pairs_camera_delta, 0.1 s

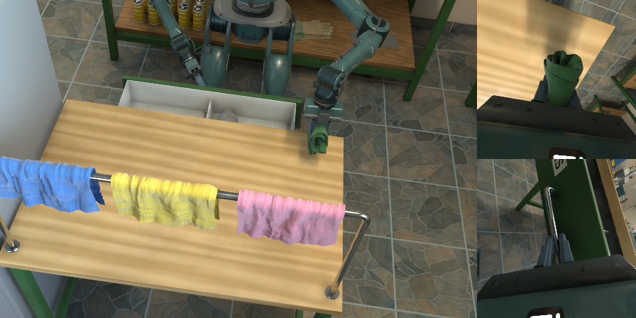R -125 -254 2101, 46 89 -6, -1 -7 -100, 12. L 245 -74 1723, -8 75 65, 99 11 -1, 25. Base. Camera 2210, 7 -61 -79

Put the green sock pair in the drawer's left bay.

R: grip=-11 | L: position x=-18 y=-24 z=+18 rotation rx=+2.0 ry=+0.2 rz=+0.7 grip=-1 | base forward=+0 left=+0 turn_left=+0.0
